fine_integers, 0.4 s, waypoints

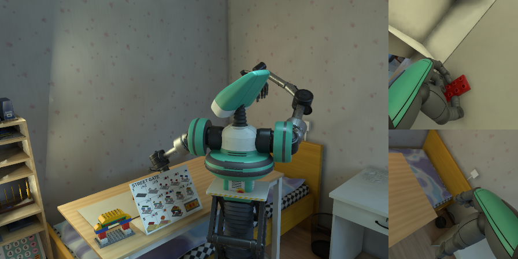R 528 -20 605, 0 0 -100, 100 0 0, 96, tips 15 -12 123, 21 106 124, 4 106 125, -13 107 122, -28 104 102. L 241 519 3, 0 -1 -100, 76 65 -1, 15, tips 17 -26 106, 17 -68 107, 6 -43 68, -9 -40 60, -21 -39 54. Base. Camera -1419 -273 971, 91 32 -27, 32 -95 -4
52835,-1999,60453,-22203,-22206,54,9600,1497,-1205,12306,2111,10565,12424,396,10633,12532,-1253,10668,12163,-2814,10436,10223,24101,51938,346,13225,28494,-138,1505,1707,-2585,10605,1736,-6834,10701,600,-4347,6793,-949,-3977,6019,-2077,-3932,5435,0,0,0

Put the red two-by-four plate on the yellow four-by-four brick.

52849,-1974,60445,-22202,-22207,55,9600,1492,-1200,12307,2113,10562,12425,393,10631,12533,-1256,10666,12164,-2816,10434,10224,24011,52006,1339,13221,28499,-145,42,1744,-3174,10381,1818,-6224,10463,600,-4348,6443,-951,-4031,5753,-2088,-4031,5198,-3,24,-2
